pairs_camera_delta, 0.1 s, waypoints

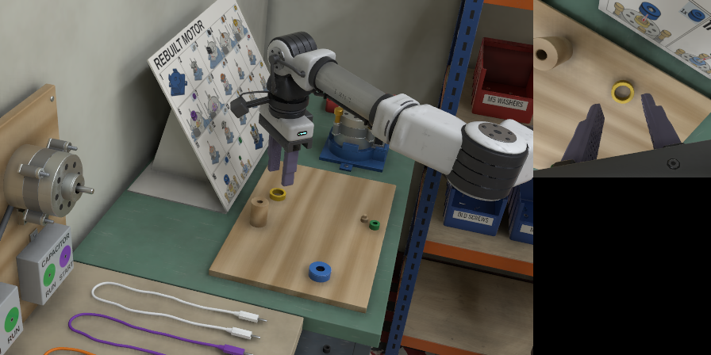R 25 -11 1298, -8 85 53, -45 -50 74, 42. Camera 737, 8 -85 -53

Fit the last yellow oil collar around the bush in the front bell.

position x=-1 y=+15 z=+9 rotation rx=-0.3 ry=+0.0 rz=+0.4
